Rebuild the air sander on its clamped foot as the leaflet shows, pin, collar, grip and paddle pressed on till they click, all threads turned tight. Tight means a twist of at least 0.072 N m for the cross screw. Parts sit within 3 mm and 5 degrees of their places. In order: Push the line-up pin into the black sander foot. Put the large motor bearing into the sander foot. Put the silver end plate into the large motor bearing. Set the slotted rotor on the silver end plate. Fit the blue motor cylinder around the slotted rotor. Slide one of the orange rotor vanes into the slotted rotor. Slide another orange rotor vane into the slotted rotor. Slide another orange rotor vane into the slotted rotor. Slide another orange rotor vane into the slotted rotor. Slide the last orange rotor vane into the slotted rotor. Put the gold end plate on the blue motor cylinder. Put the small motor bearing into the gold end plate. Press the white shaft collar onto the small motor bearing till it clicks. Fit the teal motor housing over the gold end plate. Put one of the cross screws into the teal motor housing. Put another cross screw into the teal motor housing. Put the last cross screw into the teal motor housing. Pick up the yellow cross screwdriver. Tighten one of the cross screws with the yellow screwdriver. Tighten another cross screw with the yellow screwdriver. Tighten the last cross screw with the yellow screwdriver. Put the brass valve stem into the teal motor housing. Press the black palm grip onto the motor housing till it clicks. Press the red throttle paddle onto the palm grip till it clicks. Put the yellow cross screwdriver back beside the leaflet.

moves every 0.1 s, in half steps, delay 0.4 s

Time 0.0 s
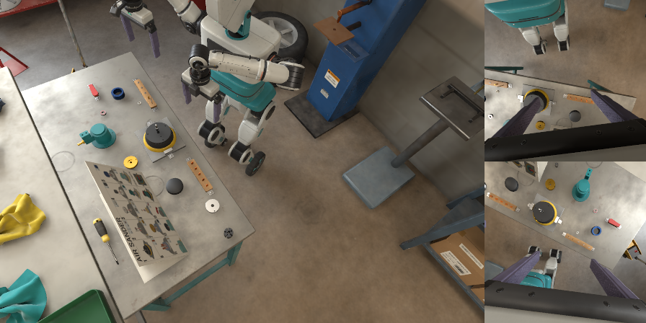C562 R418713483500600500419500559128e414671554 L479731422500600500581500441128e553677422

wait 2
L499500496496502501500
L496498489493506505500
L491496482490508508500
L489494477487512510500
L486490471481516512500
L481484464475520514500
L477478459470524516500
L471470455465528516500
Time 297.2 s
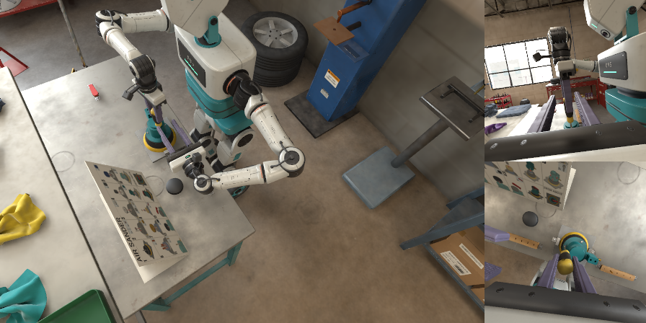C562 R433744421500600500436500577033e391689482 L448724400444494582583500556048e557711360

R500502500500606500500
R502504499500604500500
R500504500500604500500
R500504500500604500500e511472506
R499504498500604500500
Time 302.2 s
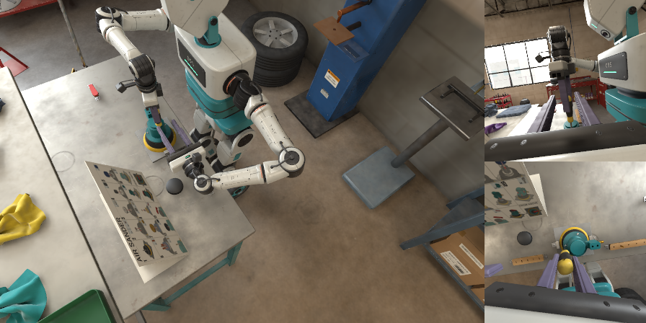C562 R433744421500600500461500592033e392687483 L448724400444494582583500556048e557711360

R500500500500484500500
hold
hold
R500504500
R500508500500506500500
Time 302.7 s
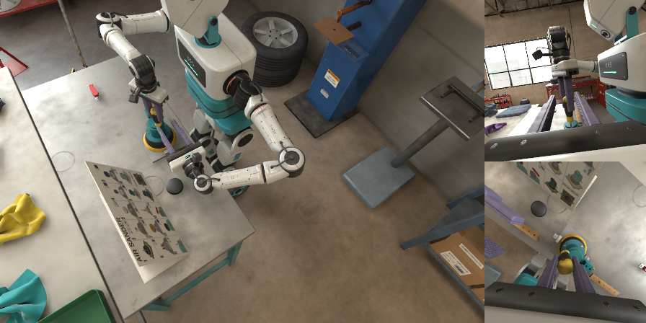C562 R433744421500600500411500545033e391691482 L448724400444494582583500556048e557711360

R500506500500534500500
R500504500500566500500
R500504500502592499500
R500504500500608500500e503476507
R503504501500614500500
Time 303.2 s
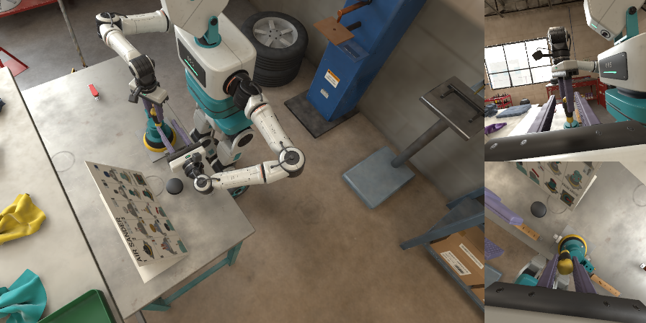C562 R433744421500600500413500549033e391691482 L448724400444494582583500556048e557711360

R503504501500614500500
R502504499500614500500
R500504500502616499500
R500504500502616499500
R500504500500614500500e511470506
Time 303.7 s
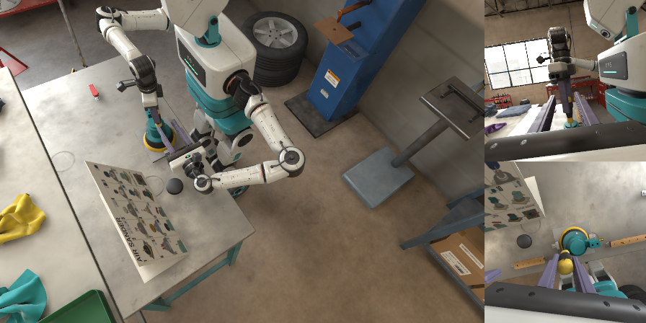C562 R434744421500600500488500599033e392686483 L448724400444494582583500556048e557711360

R500504500500614500500
R500504500500616500500
R500504500500616500500
R499504498500614500500
R499504498500614500500e519466505
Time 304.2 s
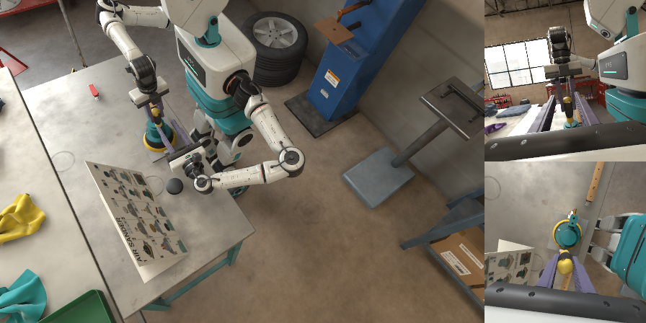C562 R434744421500600500582500557033e394680485 L448724400444494582583500556048e557711360

R499504498500616500500
R500504500500616500500
R500504500500614500500
R500504500500614500500
R500504500500614500500
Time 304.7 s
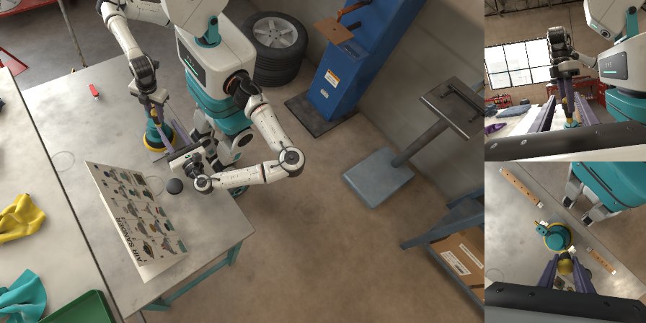C562 R433745421500600500588500453033e398672487 L448724400444494582583500556048e557711360

R500504500500614500500e535462506
R500504500500612500500
R500504500500600500500
R500504500501582502500
R500504500500548500500
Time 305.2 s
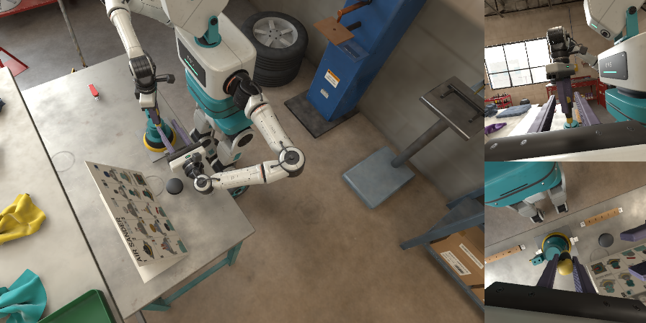C562 R433745421500600500499500400033e403663489 L448724400444494582583500556048e557711360

R500504500500516500500
hold
hold
R500500500500498500500
R500496500500490500500
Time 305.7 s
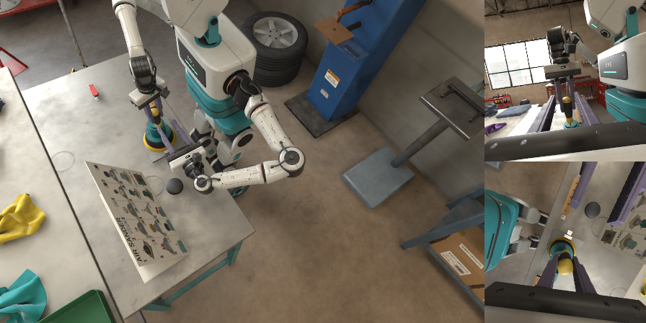C562 R433745421500600500434500425033e411656490 L448724400444494582583500556048e557711360

R500496500500462500500
R502496499500432500500
R502498499500408500500
R499500498500394500500
R500500500500388500500
R502500499500388500500
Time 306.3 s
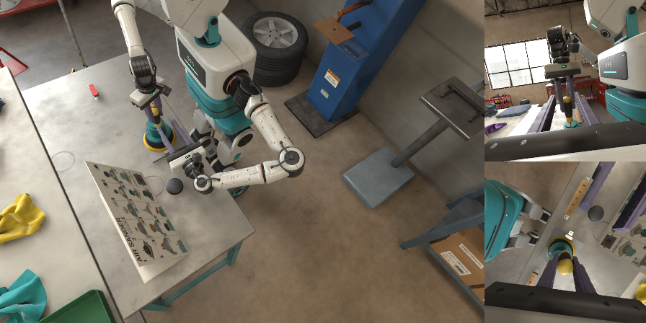C562 R433744421500600500450500413033e410657490 L448724400444494582583500556048e557711360

R502500499500388500500
R502500499500386500500
R501500502500386500500
R501500502500386500500e485526495
R500500500500388500500
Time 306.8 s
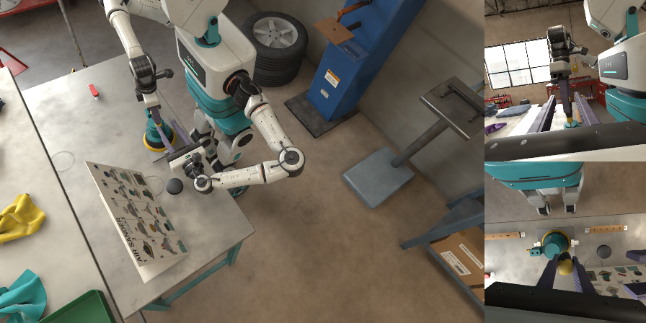C562 R433744421500600500548500412033e402666488 L448724400444494582583500556048e557711360

R502500499500388500500
R501500502500386500500
R501500502500386500500
R501500502500386500500
R500500500502386499500
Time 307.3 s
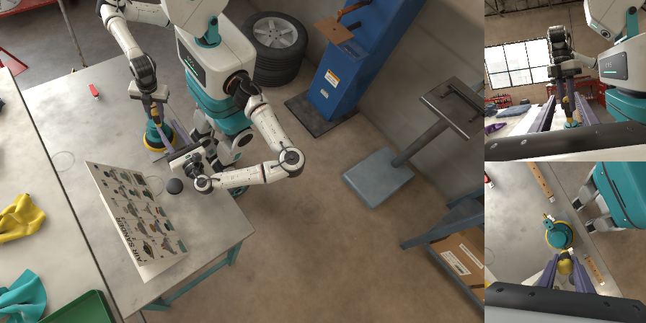C562 R434744421500600500600500501033e397674486 L448724400444494582583500556048e557711360

R498500501502388499500e493520494
R499500503500388500500
R501500502500386500500
R500500500500386500500
R499500498500386500500
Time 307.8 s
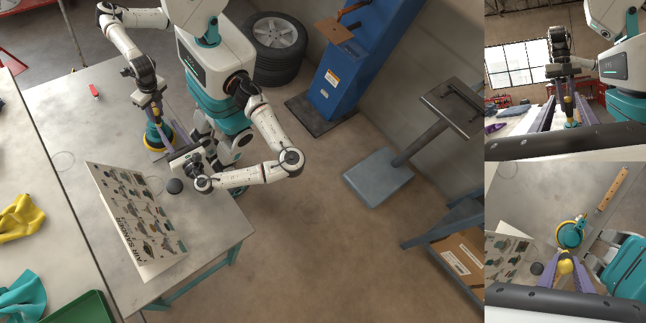C562 R434744421500600500545500589033e393683484 L448724400444494582583500556048e557711360

R498500501500388500500
R498500501501402502500
R500500500501420502500
R500500500500454500500
R500498500500484500500
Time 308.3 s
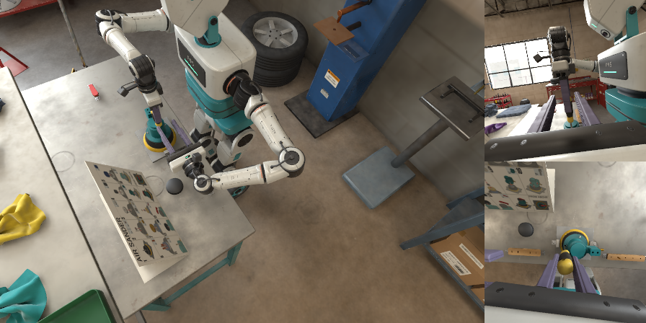C562 R433744421500600500442500581033e391689483 L448724400444494582583500556048e557711360

hold
hold
R500504500
R500508500500506500500
R500506500500534500500
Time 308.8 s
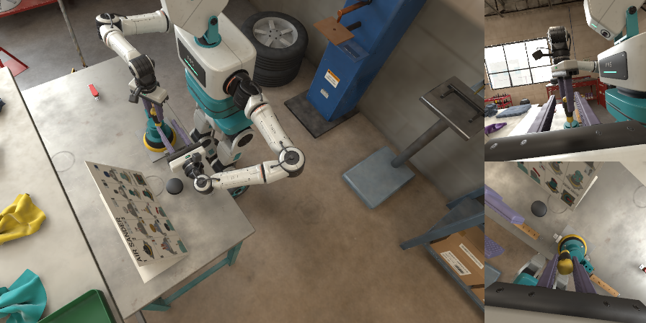C562 R433744421500600500410500545033e391692482 L448724400444494582583500556048e557711360

R501506502500566500500
R501506502500592500500e501480508
R500504500502608499500
R500504500502614499500
R502504499500616500500
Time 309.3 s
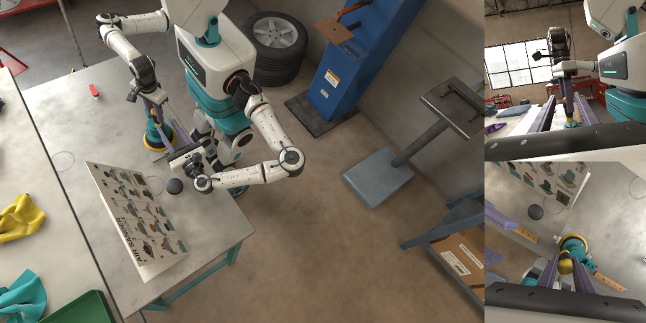C562 R433744421500600500420500560033e391692482 L448724400444494582583500556048e557711360

R503504501500616500500
R500504500500610500500
R500504500499582498500
R500504500499554498500
R500504500500542500500e505486502
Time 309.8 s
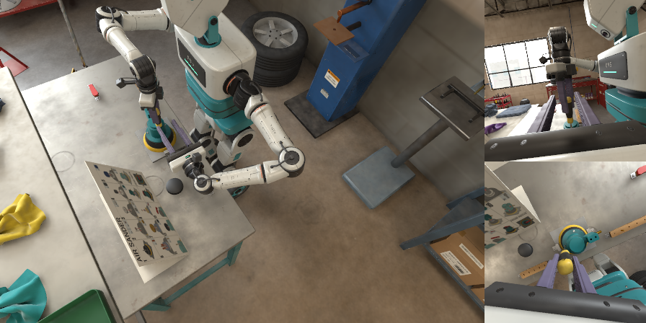C562 R434745421499600500510500600033e392686483 L448724400444494582583500556048e557711360

R502504499502540499500
R500504500502538499500
R500504500500544500500
R500504500499572498500
R500504500499600498500
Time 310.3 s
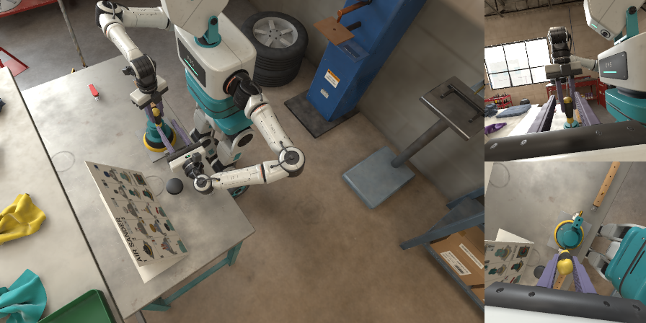C562 R434745421500600500567500574033e393682484 L448724400444494582583500556048e557711360

R502504499500612500500
R501504497500614500500e516468507
R499504498500614500500
R500504500499616498500
R500504500500616500500
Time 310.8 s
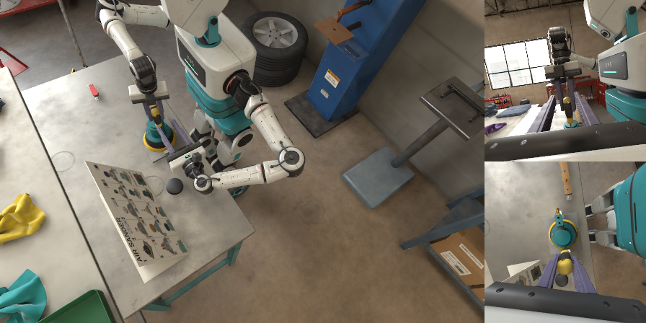C562 R434745421500600500599500516033e395678485 L448724400444494582583500556048e557711360

R500504500500614500500
R500504500500614500500
R500504500500616500500e529464508
R500504500500616500500
R500504500500612500500
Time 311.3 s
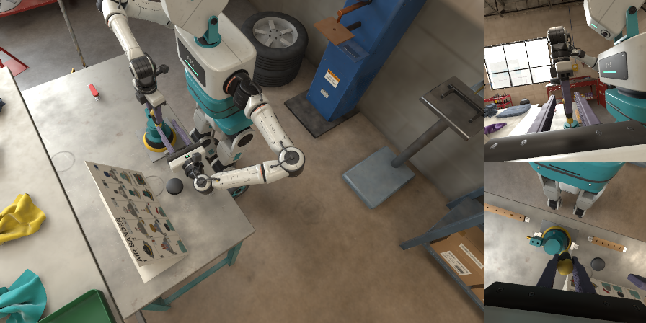C562 R433745421500600500560500420033e399670487 L448724400444494582583500556048e557711360

R500504500500600500500
R500504500500582500500
R500504500500548500500
hold
hold
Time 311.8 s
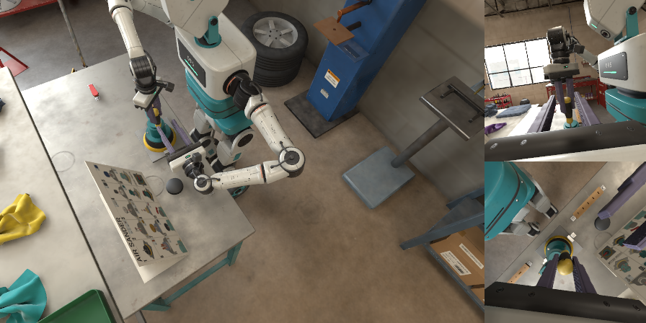C562 R433745421500600500459500409033e406661489 L448724400444494582583500556048e557711360

R500500500500498500500
R500496500500490500500
R500496500500462500500
R500498500500432500500
R500498500500408500500
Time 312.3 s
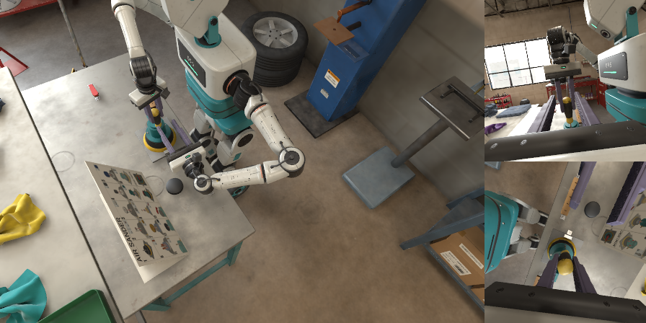C562 R433745421500600500434500425033e410657489 L448724400444494582583500556048e557711360

R500498500500394500500
R502500499500388500500
R502500499500388500500
R500500500500388500500
R500500500500386500500e480528493
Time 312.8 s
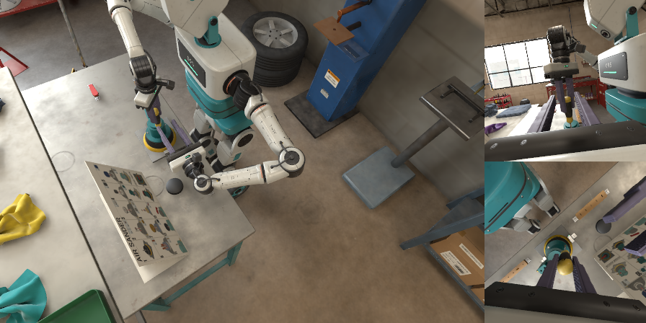C562 R433744421500600500486500401033e406661489 L448724400444494582583500556048e557711360

R502500499500386500500
R503500501500386500500
R501500502502386499500
R501500502502388499500
R502500499500388500500
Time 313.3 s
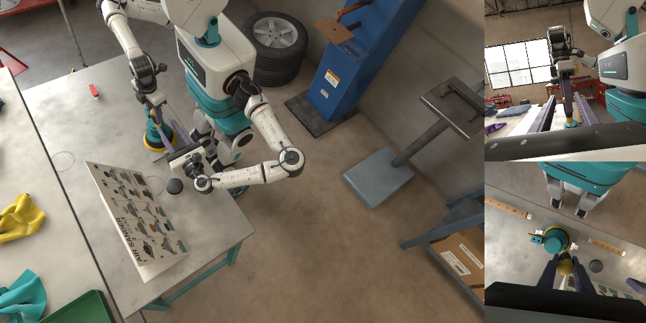C562 R433744421500600500581500441033e399670487 L448724400444494582583500556048e557711360

R500500500500386500500e490522497
R499500503500386500500
R501500502500386500500
R500500500500386500500
R500500500502386499500
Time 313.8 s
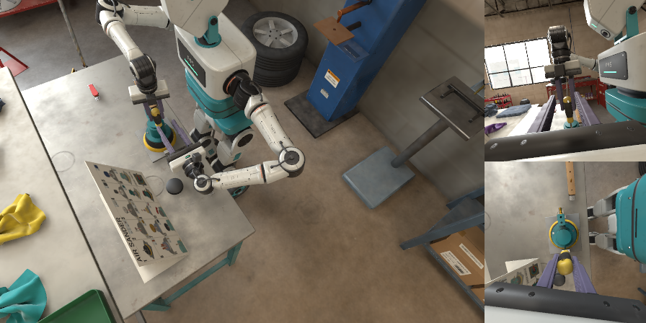C562 R434744421500600500590500544033e395679485 L448724400444494582583500556048e557711360

R500500500502388499500
R498500501500388500500
R498500501500386500500
R498500501500388500500e499512496
R500500500500400500500
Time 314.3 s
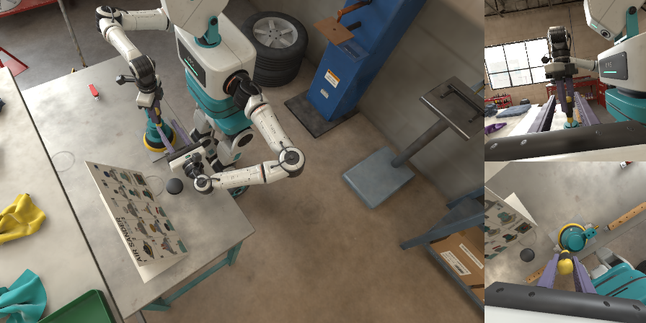C562 R434744421500600500503500600033e392686483 L448724400444494582583500556048e557711360

R500500500500420500500
R500500500500454500500
R500500500500484500500
hold
hold
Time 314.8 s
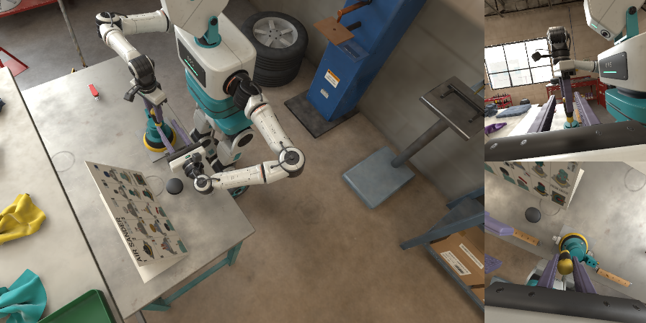C562 R433744421500600500417500556033e391691482 L448724400444494582583500556048e557711360

R500502500
R500504500500506500500
R501504502500534500500
R501504502500566500500
R503504501500592500500
R502502499502608499500
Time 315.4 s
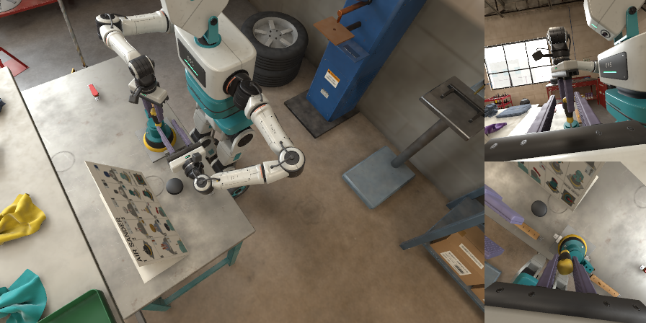C562 R433744421500600500411500545033e391692482 L448724400444494582583500556048e557711360

R502502499502614499500
R500502500500614500500
R501502502500614500500
R500502500499614498500e506472509
R502502499500614500500
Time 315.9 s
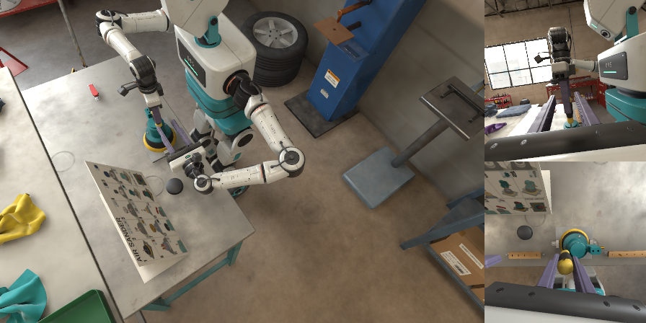C562 R433745421500600500467500594033e392689482 L448724400444494582583500556048e557711360

R502502499500614500500
R502502499500614500500
R499502498499614498500
R499502498499614498500
R499502498500614500500
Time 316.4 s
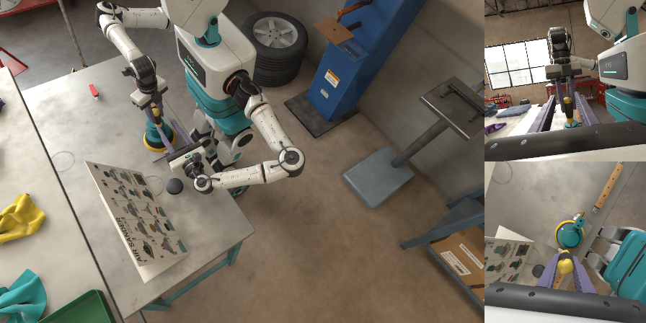C562 R434745421499600500569501573033e393682484 L448724400444494582583500556048e557711360

R500502500500614500500e516468507
R500502500500614500500
R500502500500614500500
R500502500500614500500
R500502500500612500500
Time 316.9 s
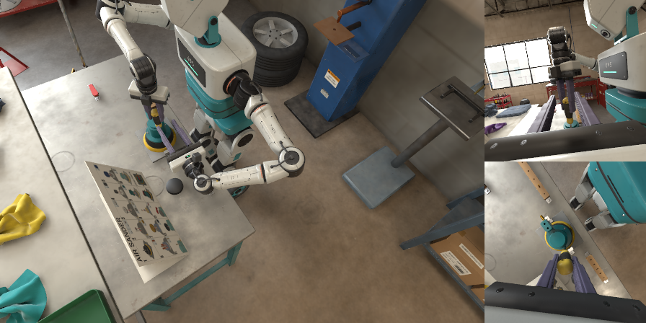C562 R434745421500600500596500473033e396676485 L448724400444494582583500556048e557711360

R500502500500612500500
R500504500500614500500e530464505
R500504500500612500500
R500504500500600500500
R500502500500580500500
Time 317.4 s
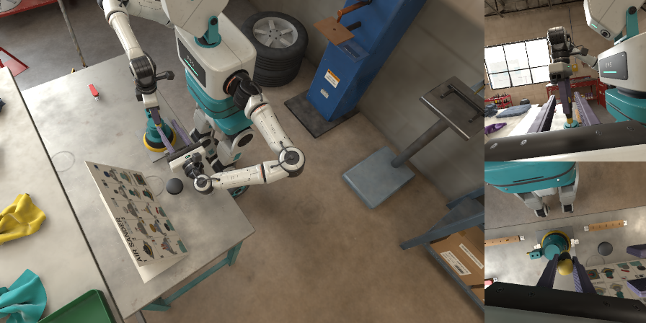C562 R433745421500600500520500402033e401667488 L448724400444494582583500556048e557711360

R500502500500546500500
R500502500500516500500
hold
hold
R500498500
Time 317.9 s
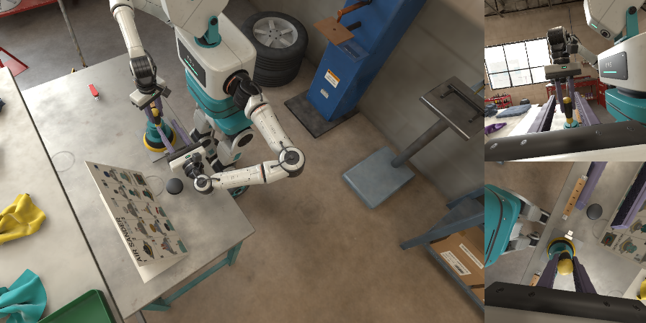C562 R433745421500600500436500423033e408659489 L448724400444494582583500556048e557711360

R500494500500490500500
R500494500500462500500
R499496498500432500500
R499500498500408500500
R501500497500394500500
R502500499500388500500
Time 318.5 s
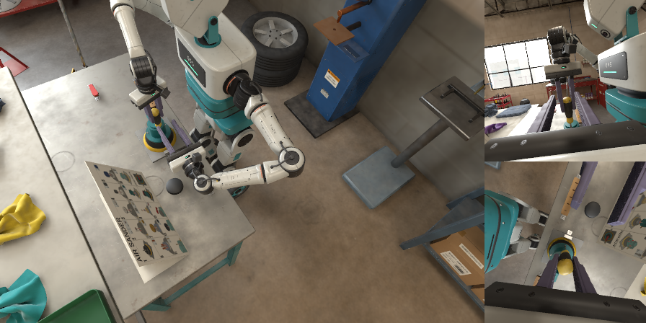C562 R433744421500600500435500424033e409658489 L448724400444494582583500556048e557711360

R500500500500386500500
R500500500500386500500
R502500499500388500500
R503500501500388500500
R501500502500386500500e487524494
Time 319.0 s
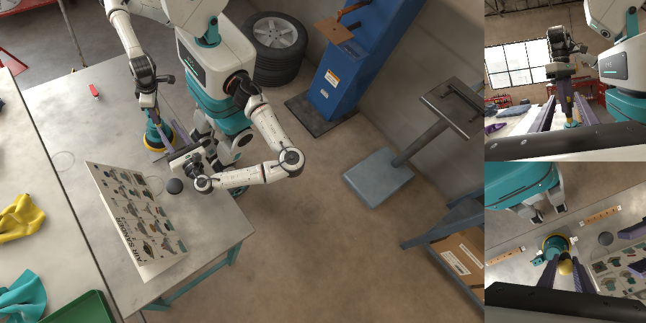C562 R433744420500600500517500401033e402666488 L448724400444494582583500556048e557711360

R501500502500386500500
R501500502500386500500
R500500500500386500500
R500500500500388500500
R500500500500388500500
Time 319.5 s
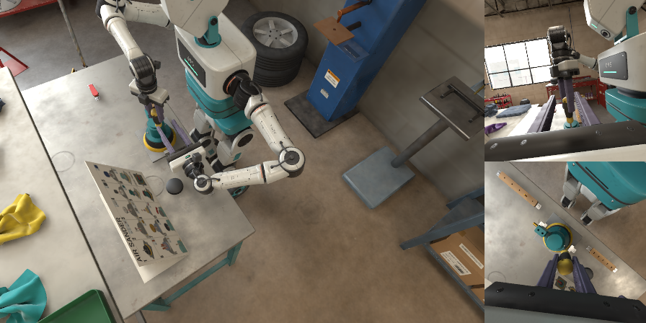C562 R434744421500600500595500469033e396675486 L448724400444494582583500556048e557711360

R501500502500386500500
R501500502500386500500
R498500501500386500500
R498500501500386500500e498516494
R500500500501386502500
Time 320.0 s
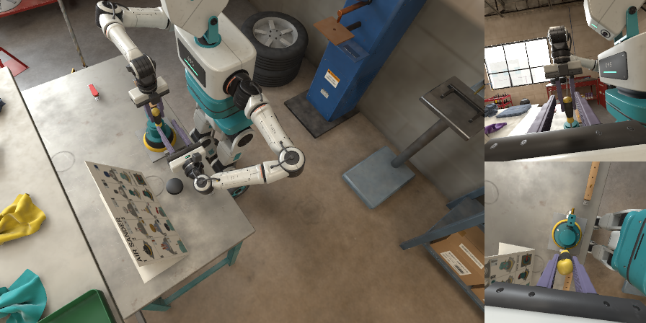C562 R434744421500600500572500570033e393683484 L448724400444494582583500556048e557711360

R500498500501386502500
R498500501500390500500
R498500501502402499500
R500500500500420500500e503488501
R502500499500452500500
